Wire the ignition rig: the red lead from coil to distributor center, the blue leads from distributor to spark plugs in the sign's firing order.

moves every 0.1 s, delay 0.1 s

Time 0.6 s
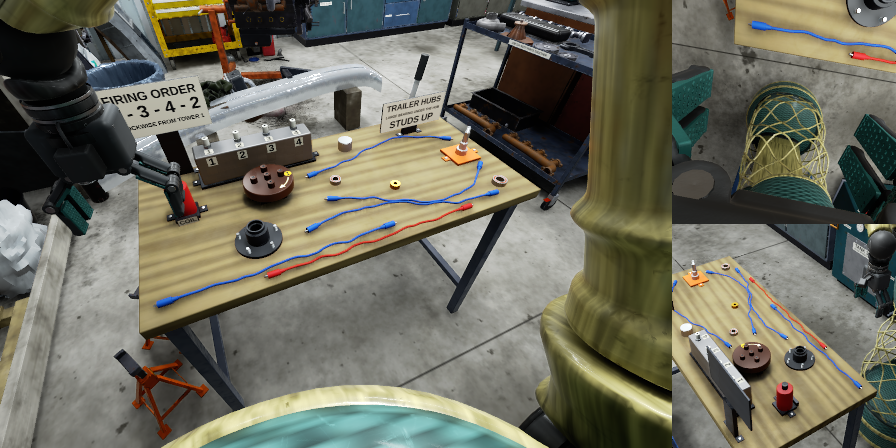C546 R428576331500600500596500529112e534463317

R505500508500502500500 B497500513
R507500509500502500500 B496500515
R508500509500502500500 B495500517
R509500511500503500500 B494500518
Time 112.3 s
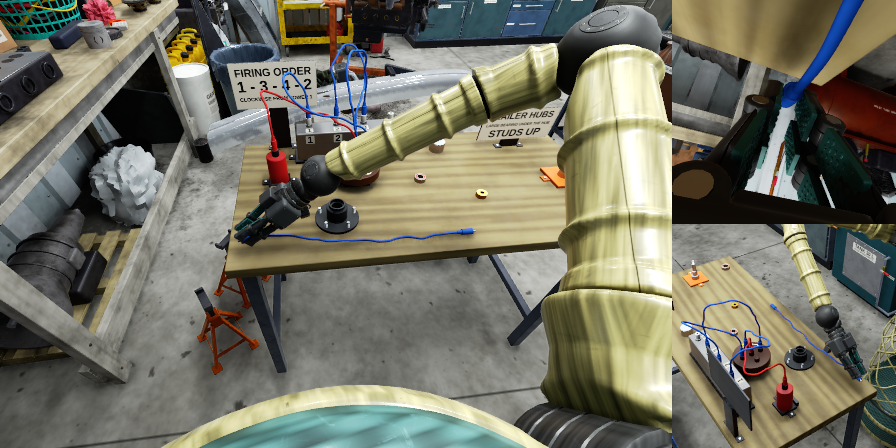C546 R447633377424564485521502402015e592534368

R503468508508488486500
R505469511508488486500
R508470515509489486500
R511472519509490486500e480465483
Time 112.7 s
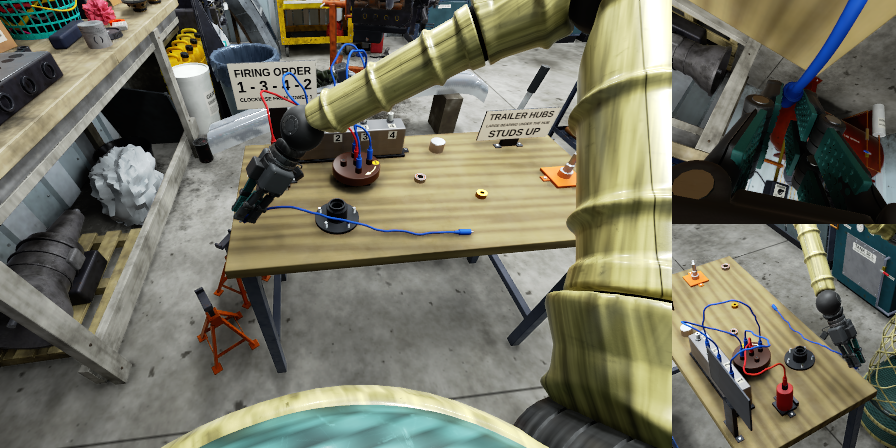C546 R449619380442579481539507408015e582513362

R515474525510490486500e482470484
R519476530510491485500e483472485
R523477535511492485500e484475486
R526481538512492486500e485479487
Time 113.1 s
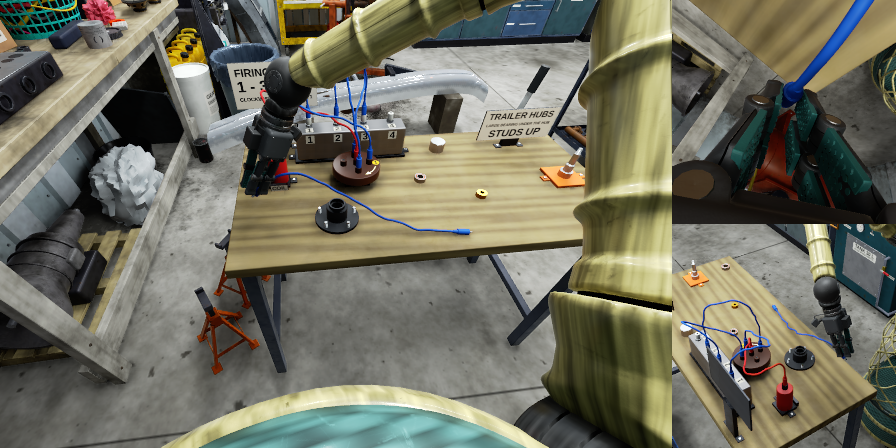C546 R456607390462591486554510416015e575499355

R528485539512491486500e487483489
R528488538512490487500
R528492536512489488500
R529494535512488489500e494492494
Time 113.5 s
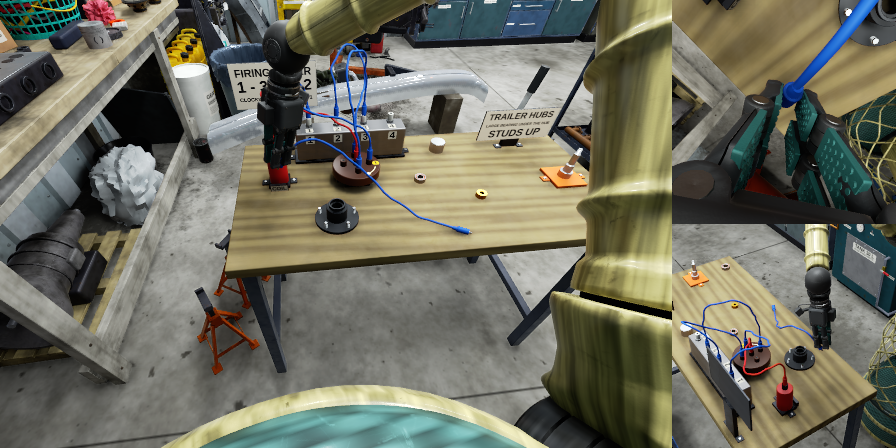C546 R467601407482598498566511426015e570492351

R530496534512488489500e497495495
R530499533512488490500e498495495
R530501532513488490500e497493495
R530503531514489489500e495492495
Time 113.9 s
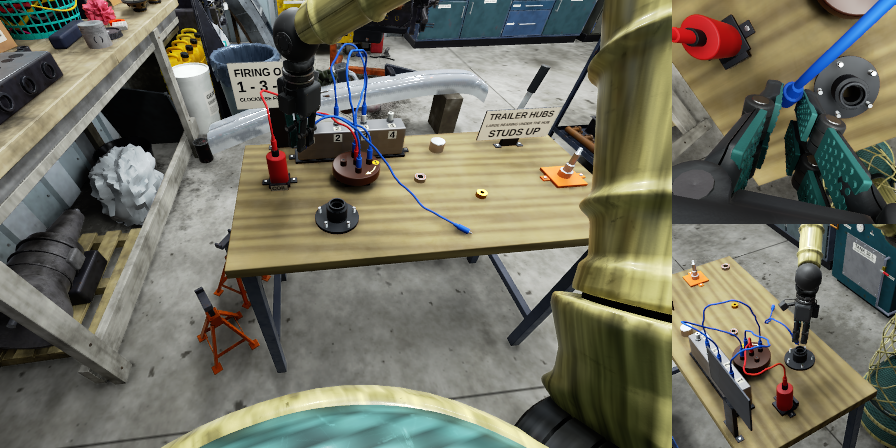C546 R480599421495599513580512441015e569490349

R529504529514490489500
R529507528514492488500
R528510526514493487500e478490493
R526514523514494487500e474492495
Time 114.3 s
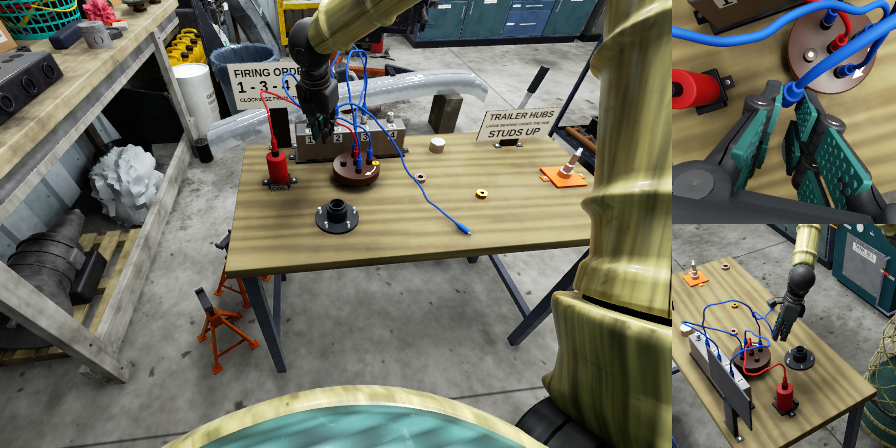C546 R493601434508594533589508455015e566486346

R522523520512495489500e470497500
R517530517510496491500e469503505
R510528511506498495500
R504522505503499498500
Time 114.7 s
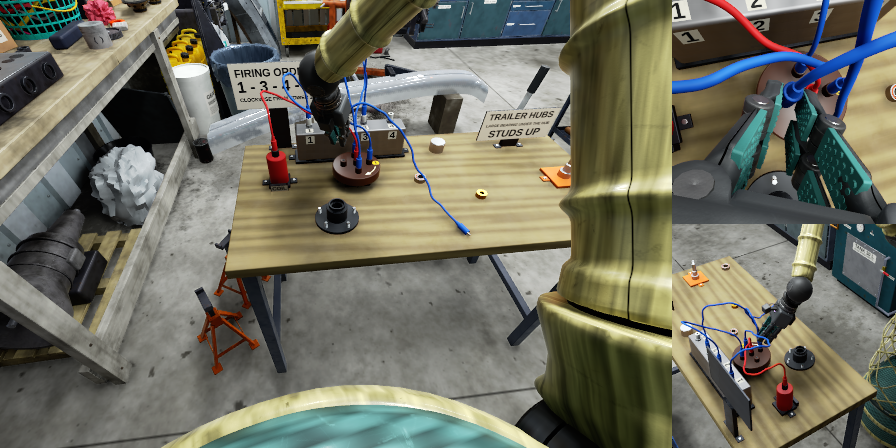C546 R503611443519585549593501463015e554486347

R502511501
hold
hold
hold
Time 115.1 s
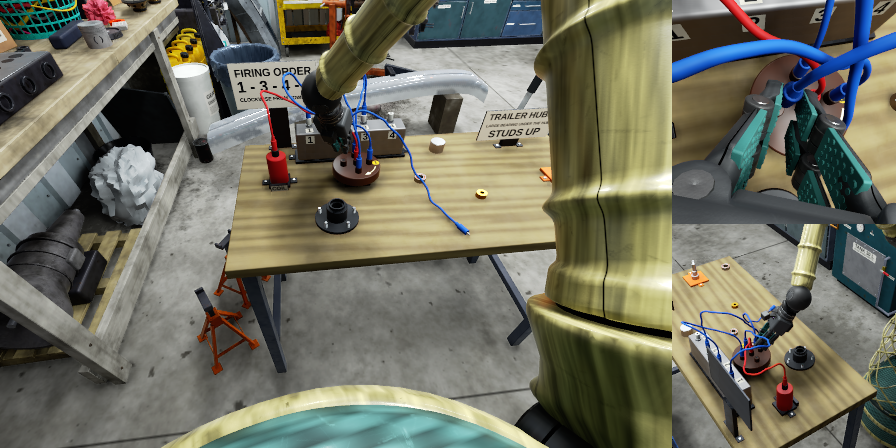C546 R504616445520583552593500464015e550487348

hold
hold
hold
hold
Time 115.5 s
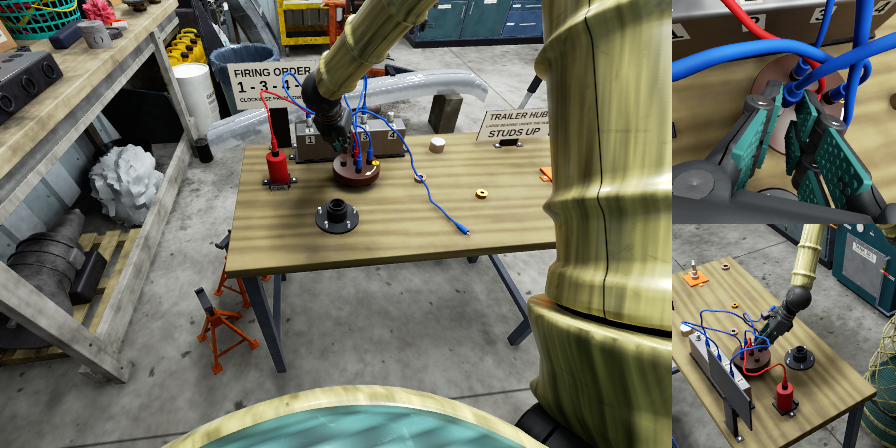C546 R504616444520583552593500464015e551487348

R499506500
R499512500
R498517500
R498518499e492509507
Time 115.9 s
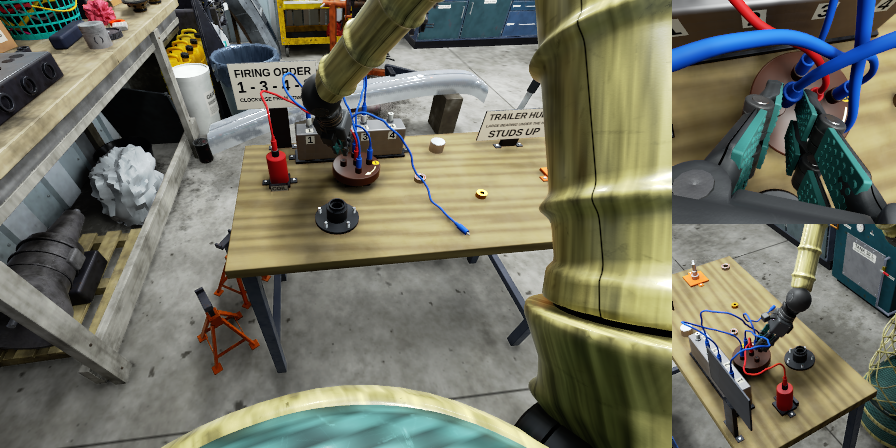C546 R504619445520583552593500464015e549488349

R499516499e494509507
R500514499e495507506
R500513500e496507506
R500512500
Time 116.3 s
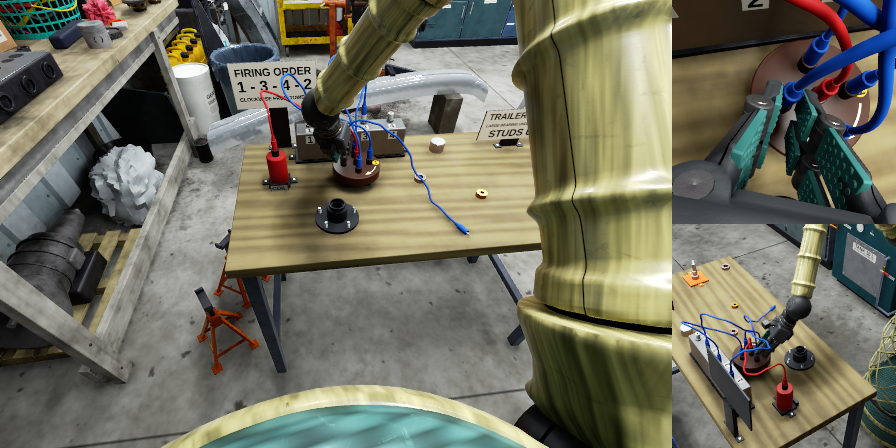C546 R503626444520583552593500464015e546492352

R500512500498500500500
R500517500496500501500
R500518500
R500517500496500502500
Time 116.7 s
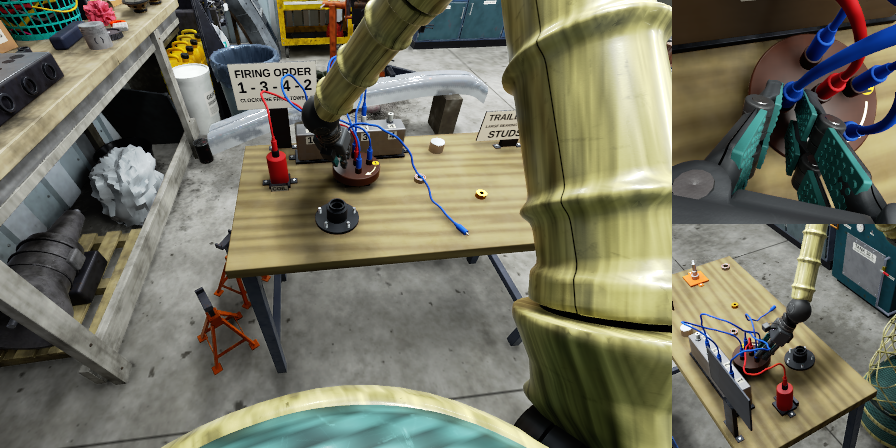C546 R503630445521583551593500463015e545494354

hold
R500515501
R500508500498500500500
R500500500500500499500e503499499
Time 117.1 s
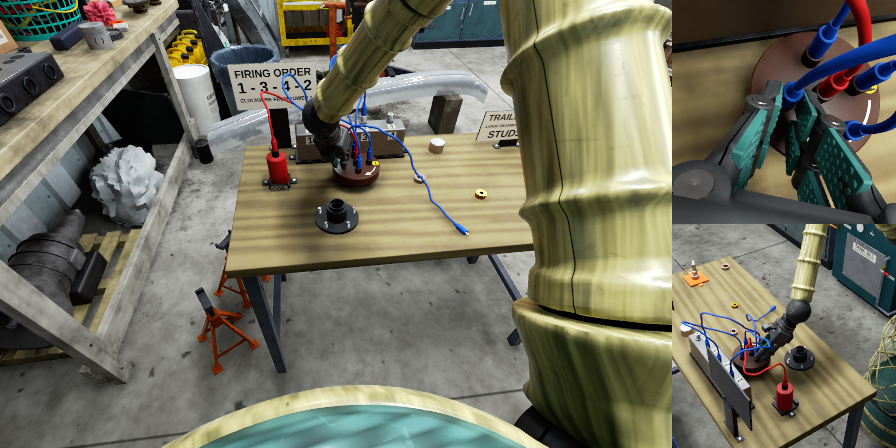C546 R503630445520583552593500463015e544494355

R500498500e504500500
hold
hold
R500498500501500500513
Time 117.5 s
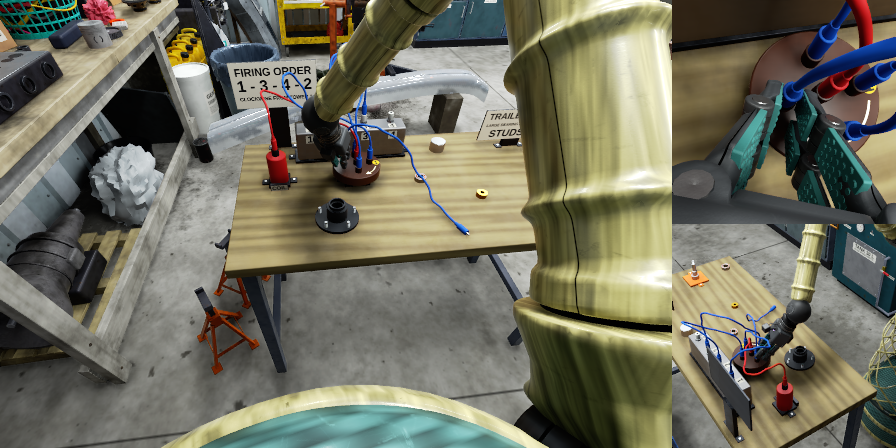C546 R503629444521583551593500463015e545493353

hold
hold
hold
hold
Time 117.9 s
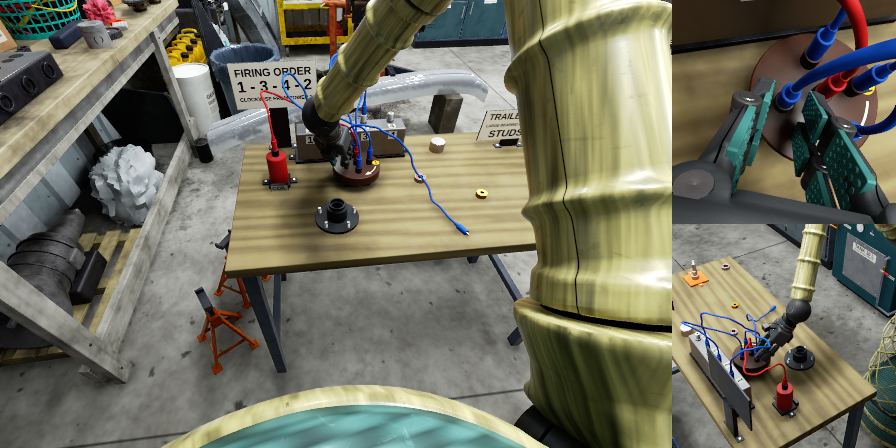C546 R503629445520583552593500463028e545493353

R498495496499499500500
R496486490497499500505
R498477481494498500500
R501472471490495500507e536485487
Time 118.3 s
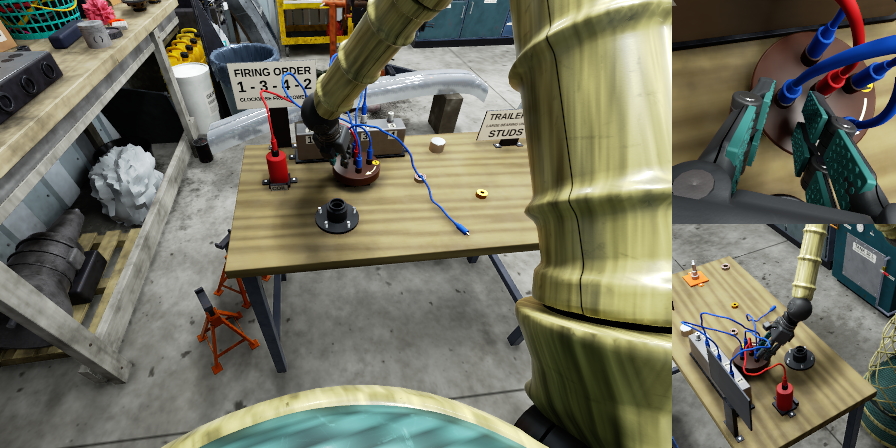C546 R503628443520584551593500464028e547491352

R507476465486493501500e550490489
R515484464484492501503e555497493
R518490464483492500500e555504495
R519493464482492500504
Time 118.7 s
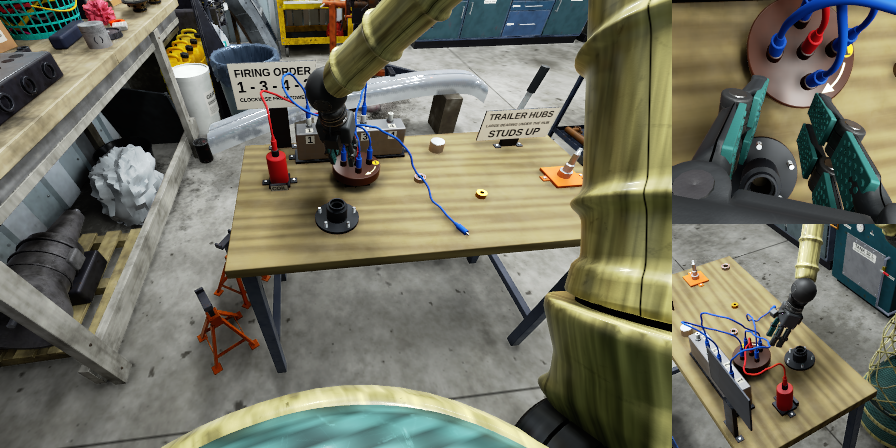C546 R505617429515592536596494474040e565487347

R520495464482492500500
R521495465482492499503e541511498
R523497467481492499500e538514499
R525498470481493499500e534515499
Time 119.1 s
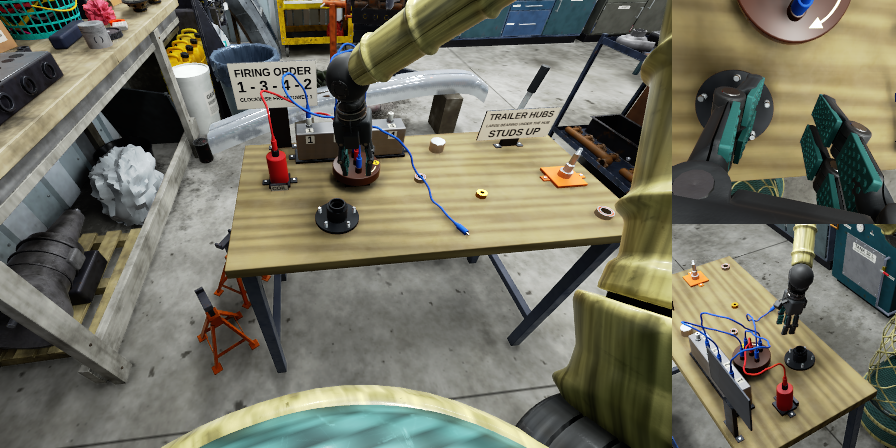C546 R514614413513598514599489488047e585490344

R528499473482493498500e531516500
R530500476482492498504
R532502480481492498500
R534504484481493498500
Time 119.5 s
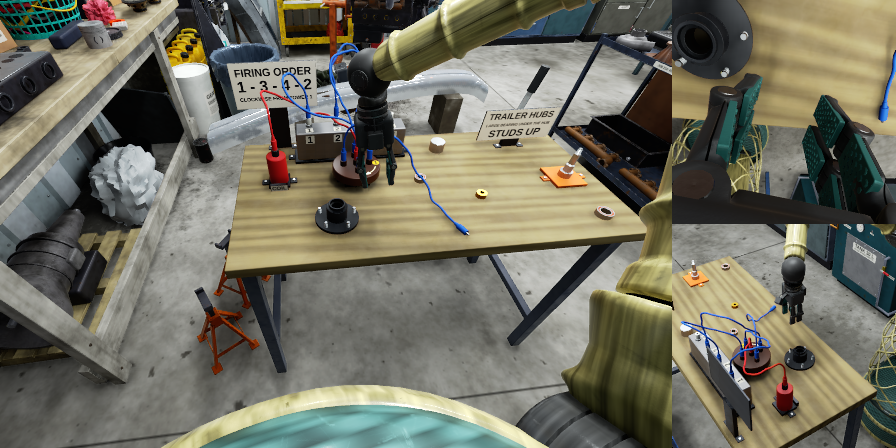C546 R526613401514598489599486503051e599496344

R537506488482493499500e521521505
R539507491482492499500e520522506
R541508494482492498500e515521507
R542509498482492498500e510520508
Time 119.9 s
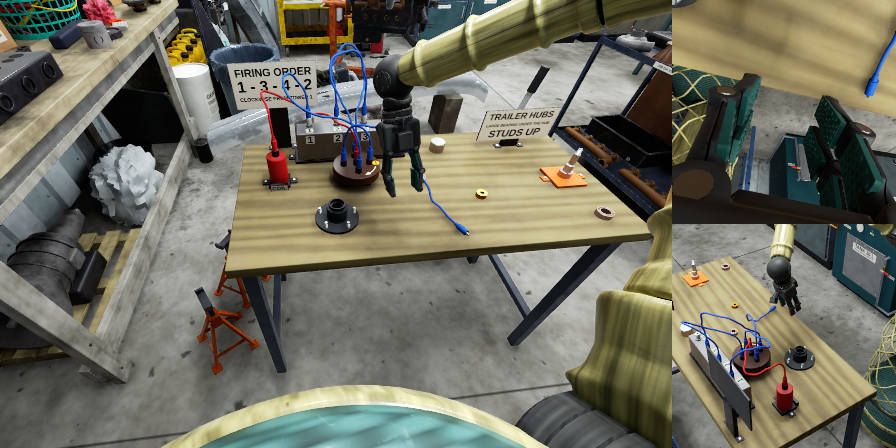C546 R541615396518592466598488518051e609504345

R543511501482492498500e507521510
R544511502482492498500e505521511
R544513502483492497500e501520512
R544514503483492496500e498520513
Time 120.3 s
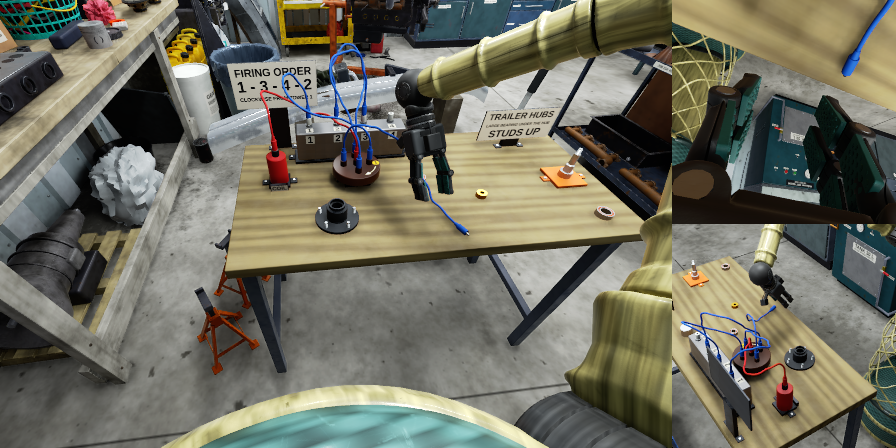C546 R560620396525580445594493532051e613513348

R542517501483491496500e491517515
R539522499484491496500e480510517
R528523497488493496500e480509516
R514522495493496498500
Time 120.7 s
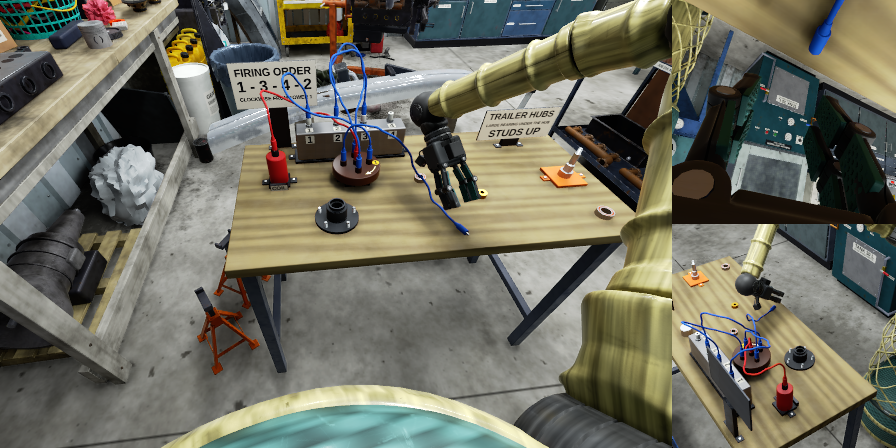C546 R576626396534565432590498543051e609520354

R506515495497498499500
R502506498499499499500
hold
hold
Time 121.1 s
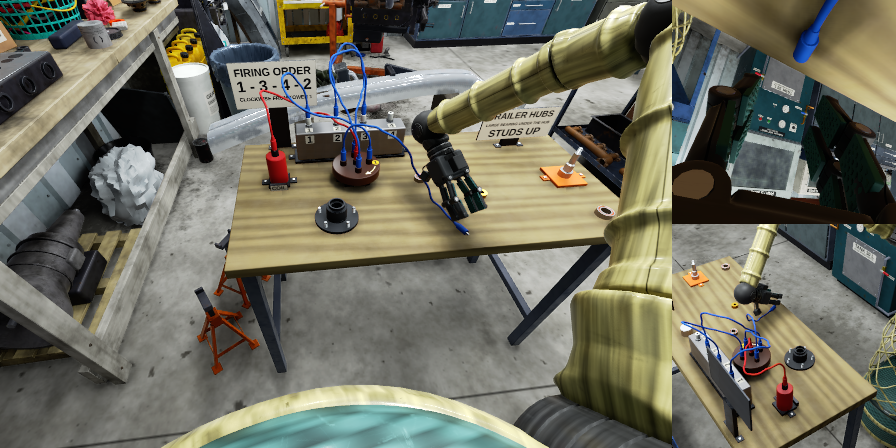C546 R582634395539557428588500548051e606523357

R501506499500499500493
R502513499500499500484
R503519499500499500500
R502520499
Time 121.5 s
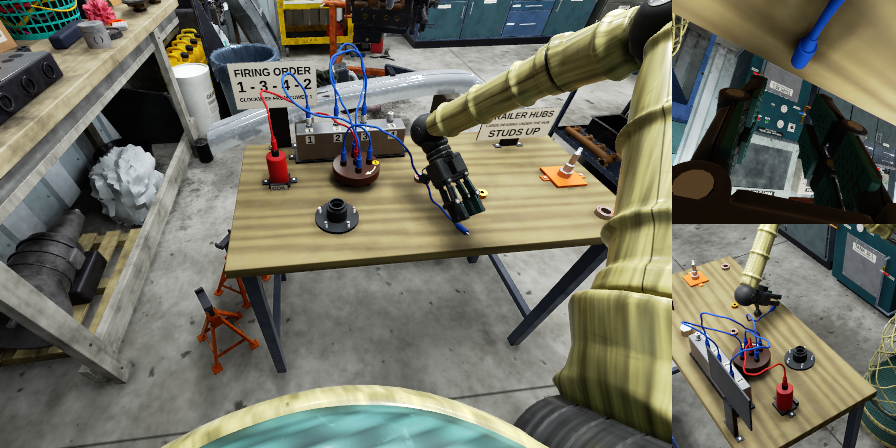C546 R582636395540557428587500549035e606524359

R501517499500499500500e499511506
R500514499e500510505
R500510500
R500507500
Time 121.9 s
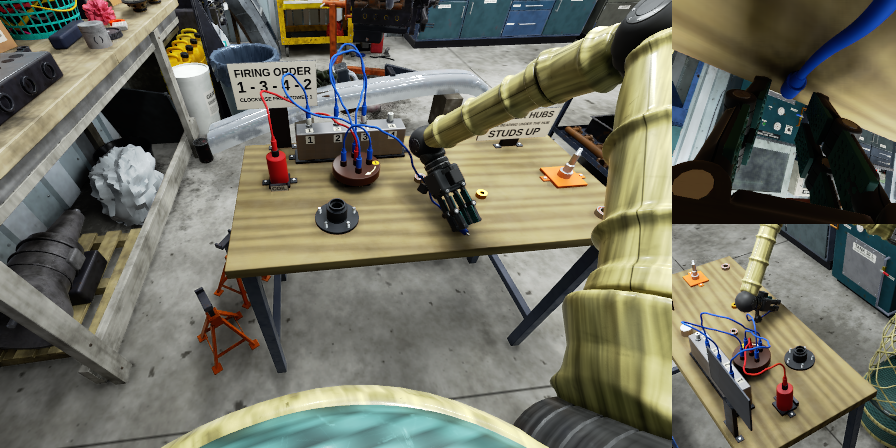C546 R583645394541557429587500550035e605529361

hold
R499502499501500500490
R500502499501500500466
R500502500
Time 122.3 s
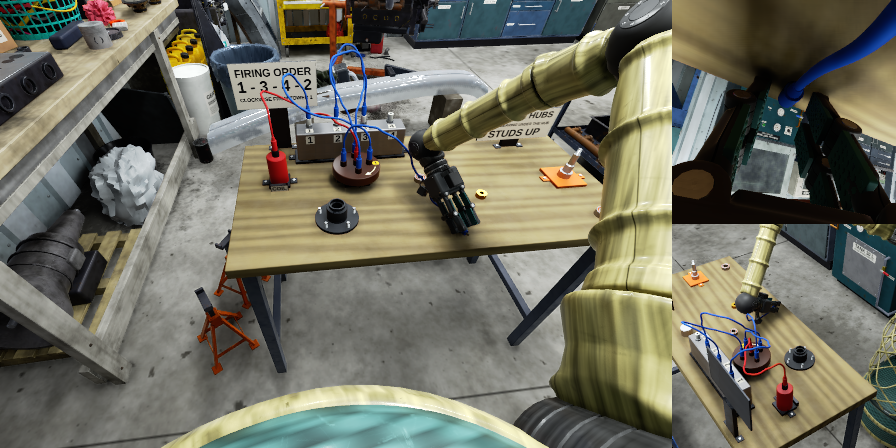C546 R583646395541557429587501550032e605530362

hold
hold
hold
hold
R501492500501499501500
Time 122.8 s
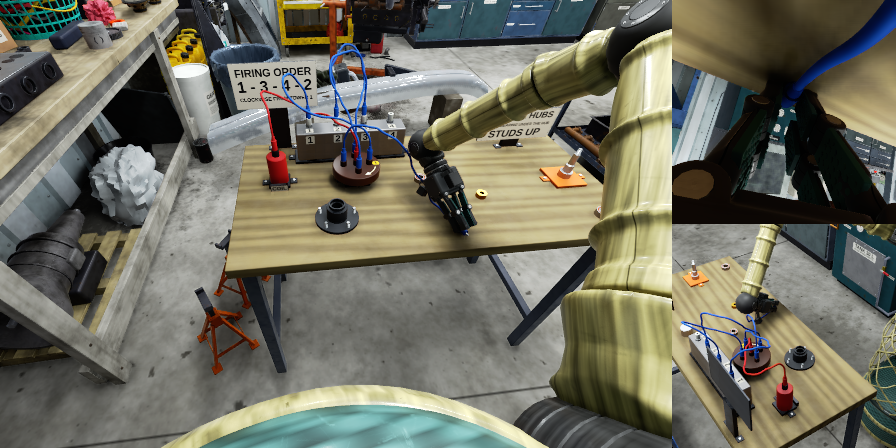C546 R583646395541557429587501550015e605530362

R500481502503498503500
R497468509506496506500e515480483
R493461518508494509500e517480481
R490465528509493512500e513483484
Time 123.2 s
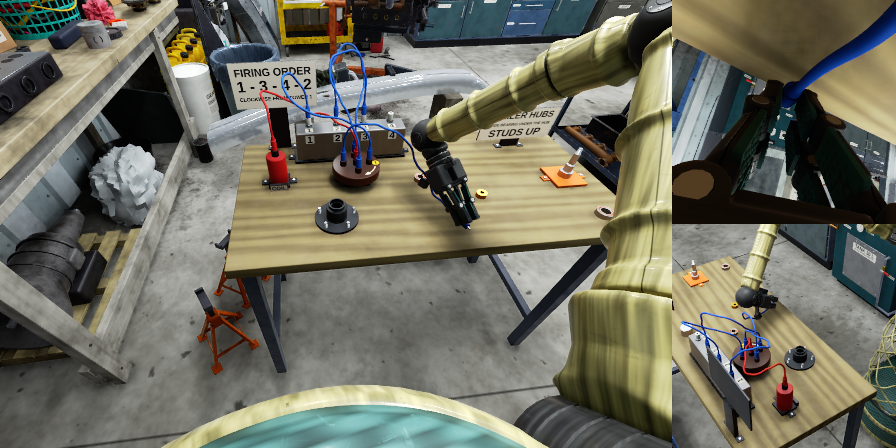C546 R583639396540563433585502553015e608524357

R489472534510492513500e509489489
R488476537511492513500e508493491
R487478538511492513500e508496493
R486479539511492514500e507500496
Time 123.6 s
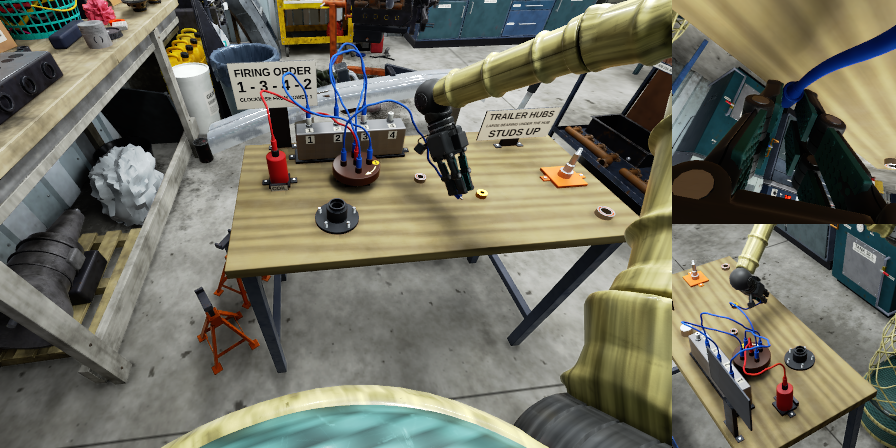C546 R578625410534578448577509563015e613519352

R486480540510492514500e506502497
R487481540510492514500e505503498
R486481540510492515500e505504499
R486481540510492515500e504506501
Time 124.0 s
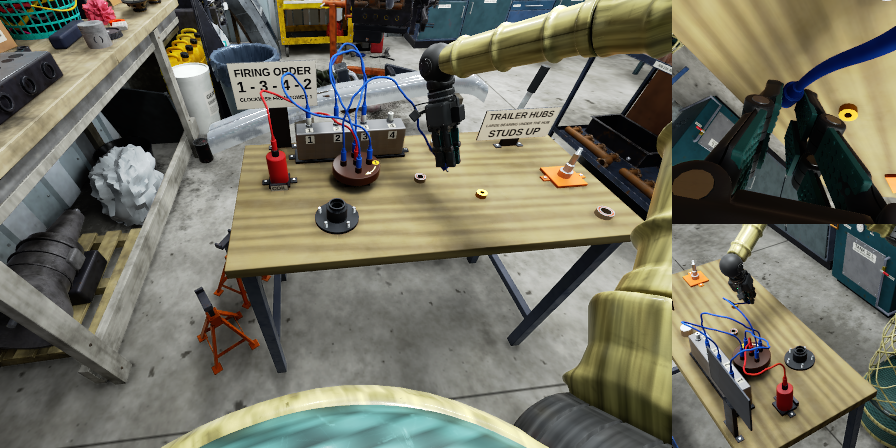C546 R573616428521591464566513574015e615519351

R486481541511492514500e502508503
R486483542511493514500e501509504
R485483541510493515500e500511506
R485483541510492515500e499513507
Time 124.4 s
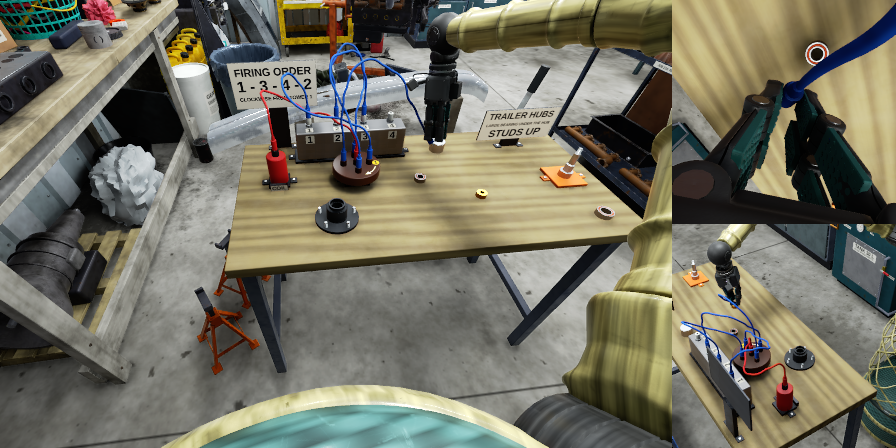C546 R567608446504598480554515583015e615523352

R486484541511492515500
R486485541511493515500
R485486540511493515500
R485487539510492514500
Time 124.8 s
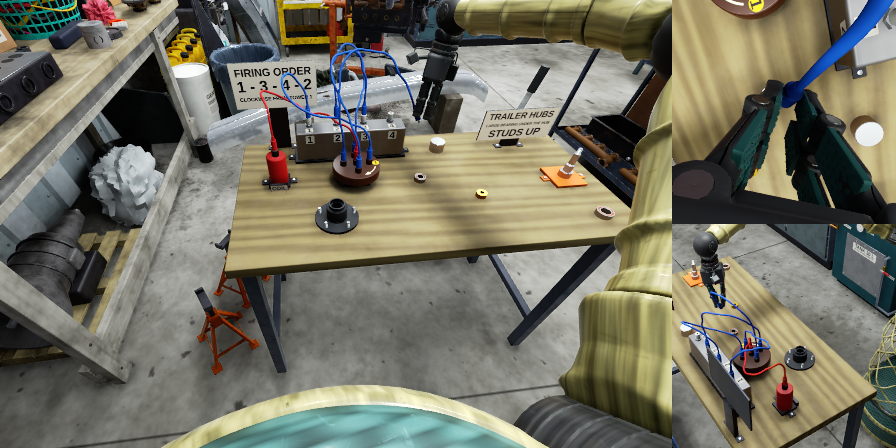C546 R561600464483598494541513590015e613528356

R486487538510492515500
R485489538510492515500
R486493536509492515500
R485503533508492515500
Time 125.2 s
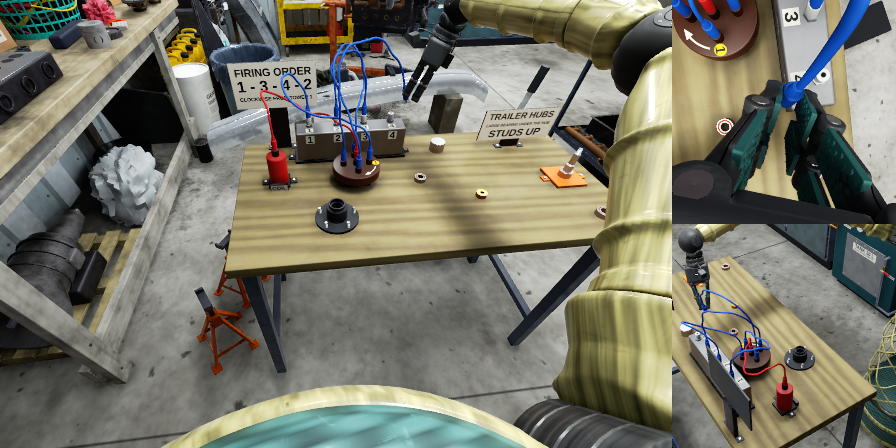C546 R556595479465594503529508595015e608535362

R486512527508493514500
R490518516506495510500e496528509
R495518505503498506500
R497511500
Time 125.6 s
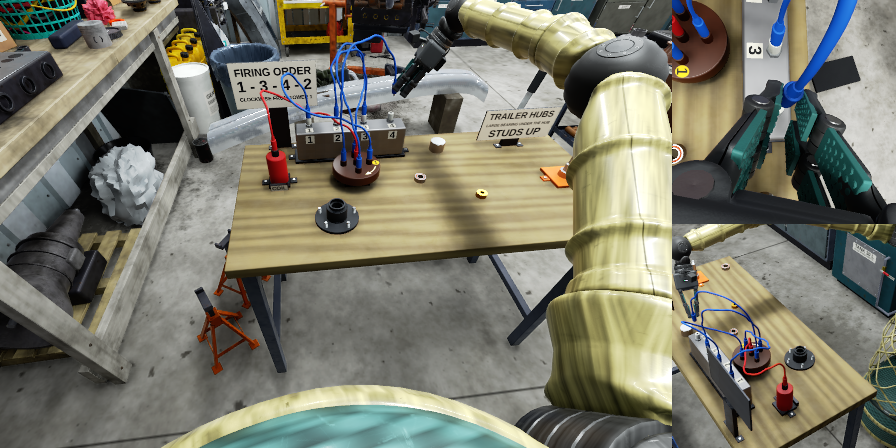C546 R551597492446584508517501599015e602547368

hold
hold
R499500499
hold
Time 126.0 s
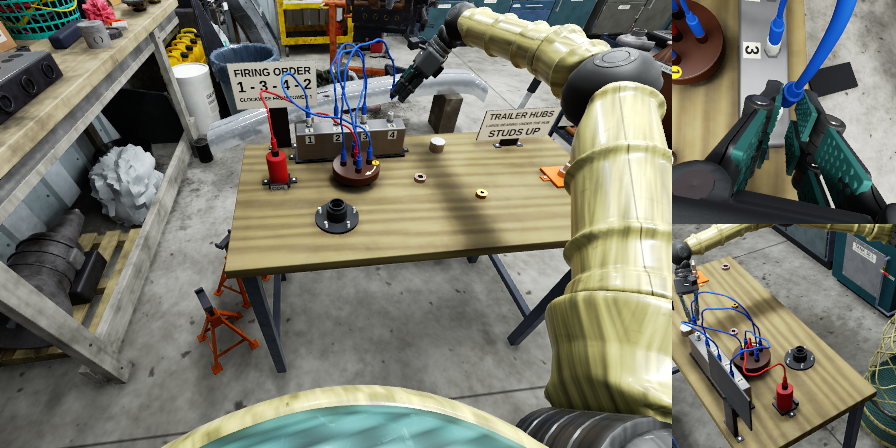C546 R550601492443582509516500599015e603550369

hold
hold
R499504499
R499510498
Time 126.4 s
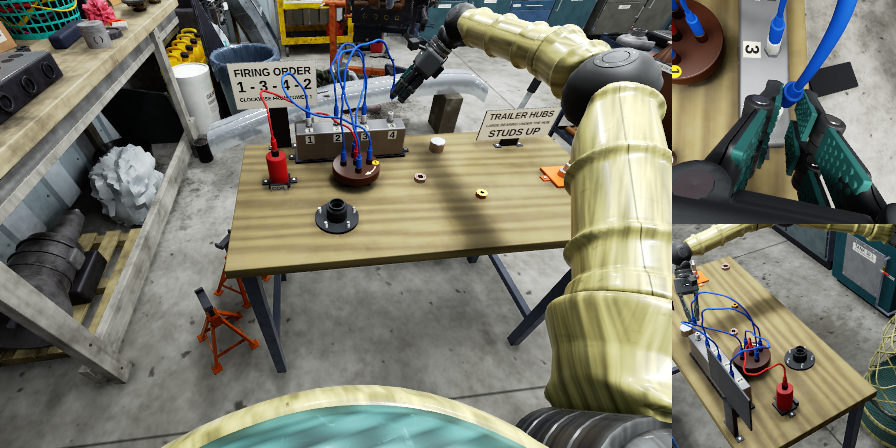C546 R550601492443582509516500599015e603550369

R500515498
R500516497
R500515498
R500513499
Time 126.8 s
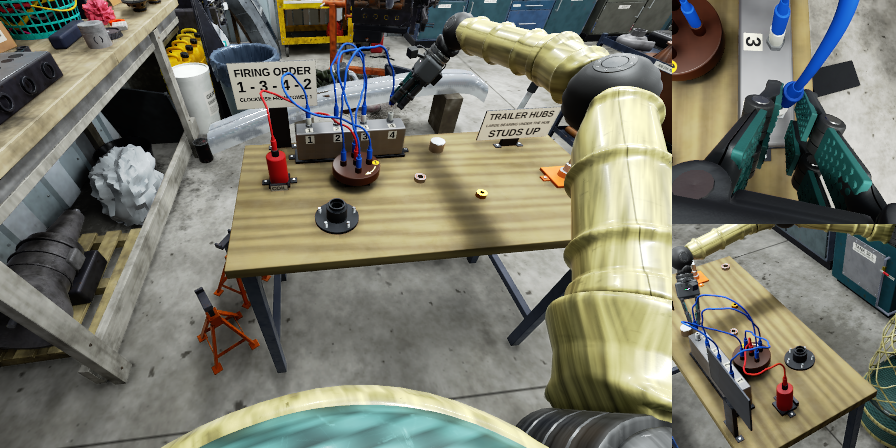C546 R550606492443582509516500599015e604552368

R499512499
R499511499501499499500
R499513499500499498500
R499517499499500496500
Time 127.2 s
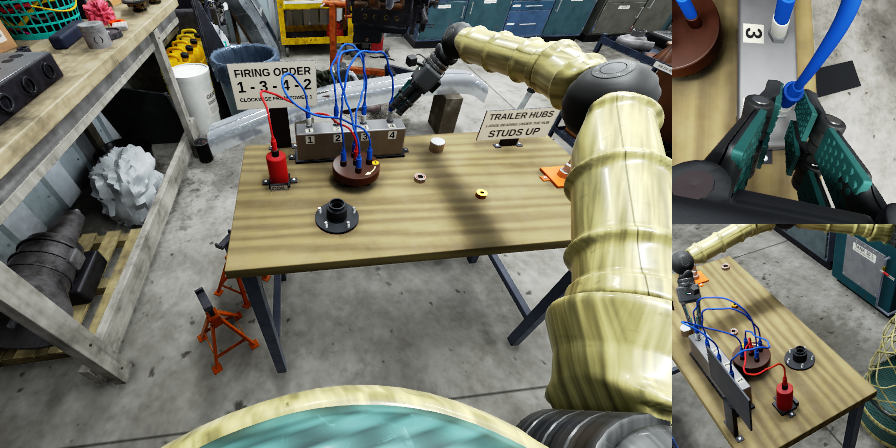C546 R550611492443582510515499599015e605554369

R498521500
R499523500498499495500
R499524500
R499522500
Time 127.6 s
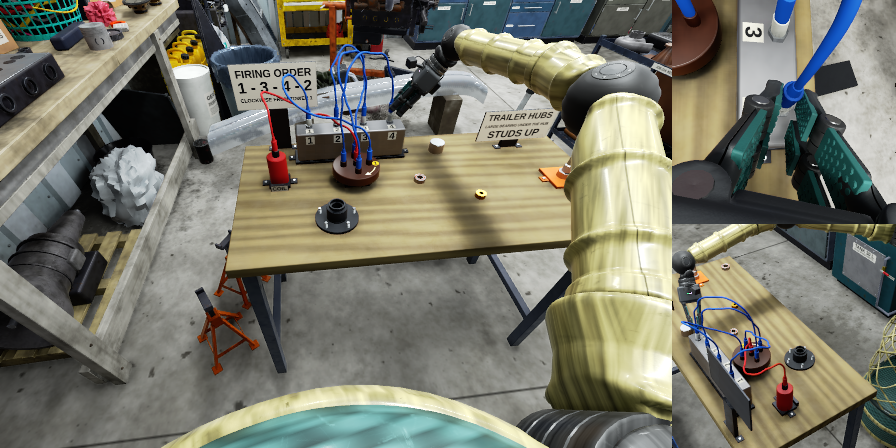C546 R550611493443581511516498599015e605554370

R499515500498500497500
R499507500498500499500
R499505500
R498504500
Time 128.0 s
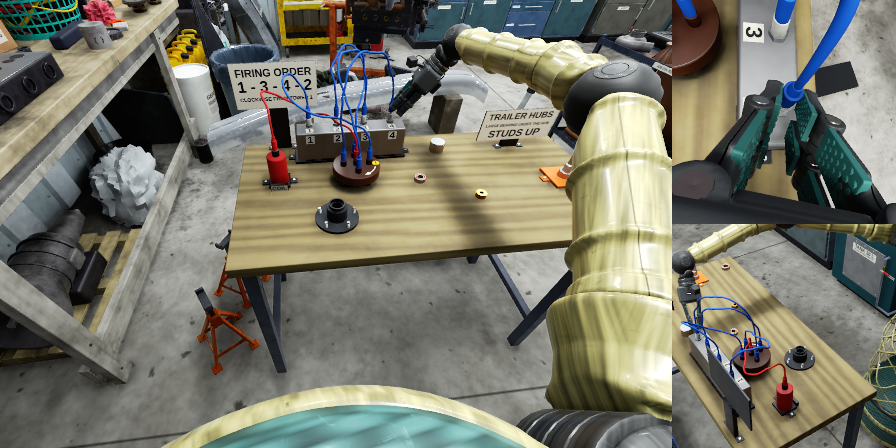C546 R550611492443581510516498599015e606554369

hold
hold
R498509499499500499500
R498516499499500497500
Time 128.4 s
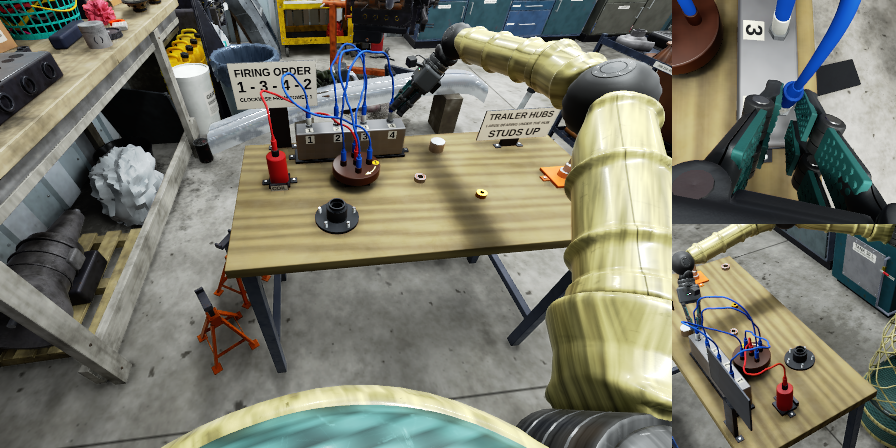C546 R550612492443582510515499599015e605553369

R497519500498500493500
R496519500498499490500
R497519500498499494500
R498521500498499500500
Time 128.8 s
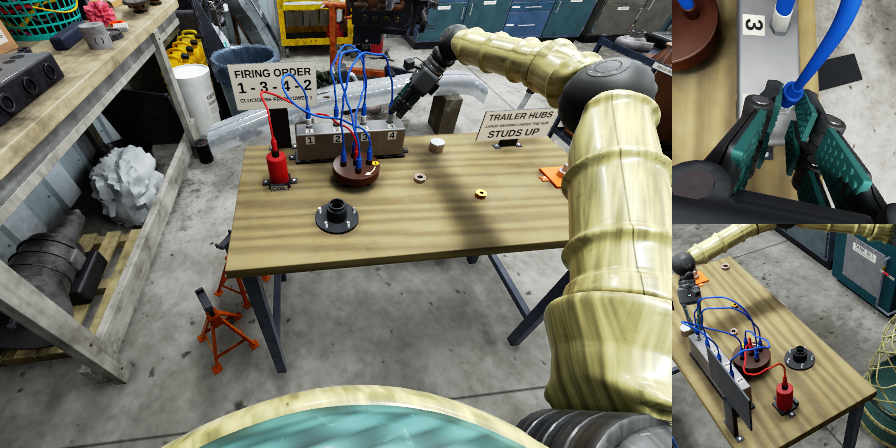C546 R550613492446584510516499599015e603553370

R499521500499499503500
R499521499499500503500
R498520500498500497500e498508502
R497517500498499493500
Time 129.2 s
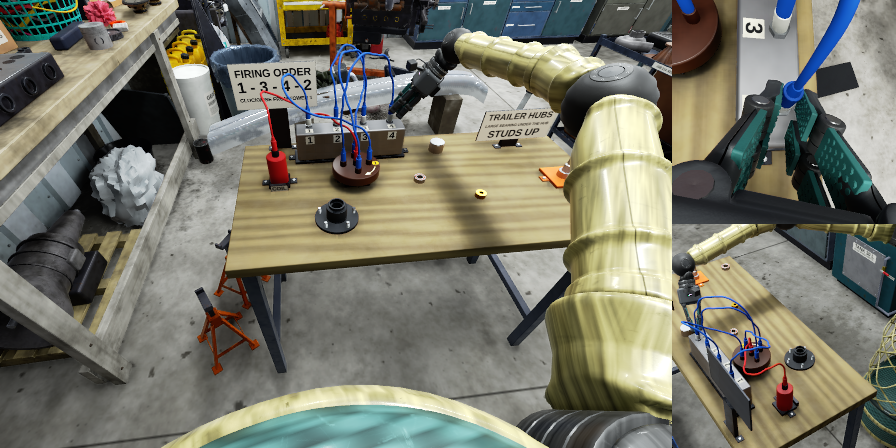C546 R550613492441580511516499599015e606555369

R496508500498499495500
R497499500498500498500
R498497500499500499500
hold
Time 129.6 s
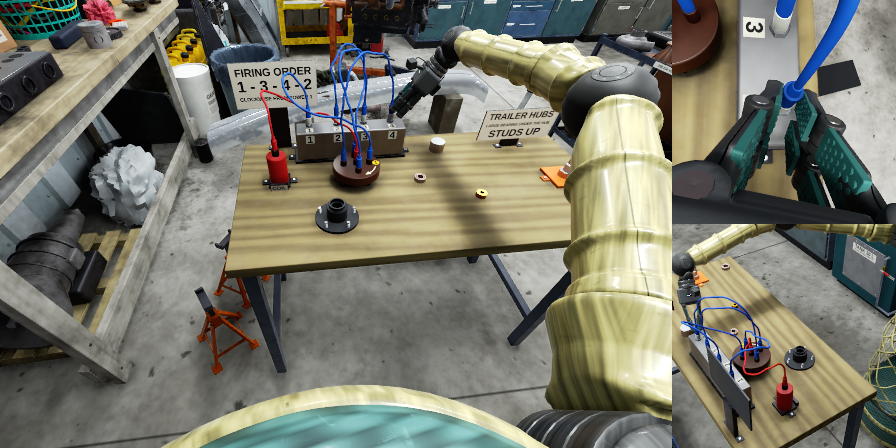C546 R550613491443582509515500599015e605554368

hold
R498497499500500501513
hold
hold
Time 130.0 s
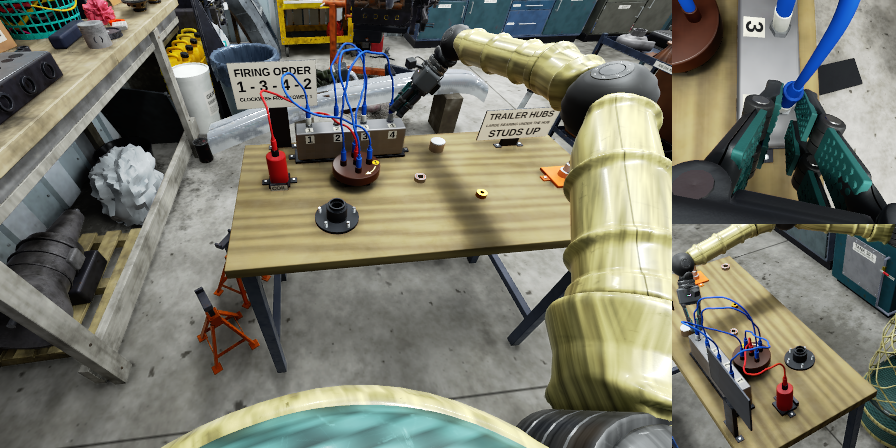C546 R550613491444582509515500599016e605554368

hold
R502496500
R507490499
R513480497500500500503
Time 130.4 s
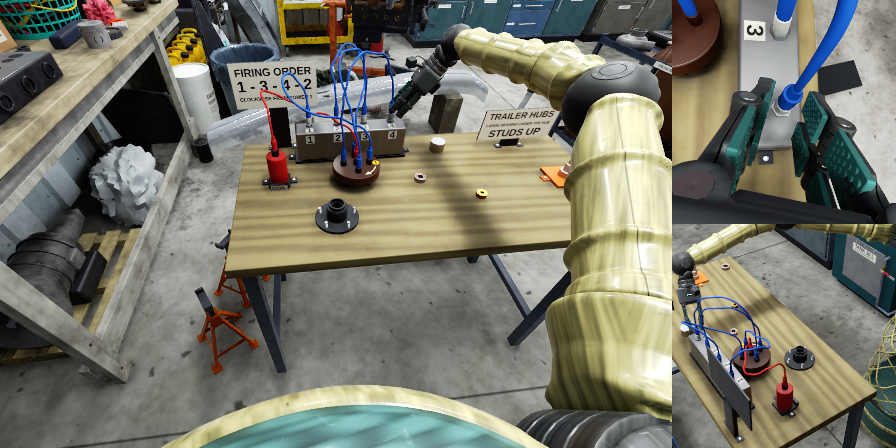C546 R550612491443582509515500599028e605554368

R518470496
R521464496500500499510
R521461496
R520459497500500500512
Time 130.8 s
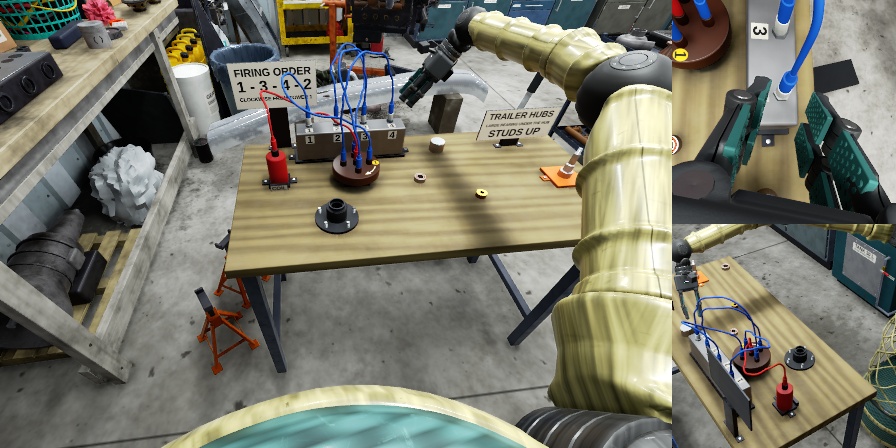C546 R558600490443582509515500599038e608549366

R518457497
R517457497500500500513e499487498
R515458497e497489499
R512463498500500500508
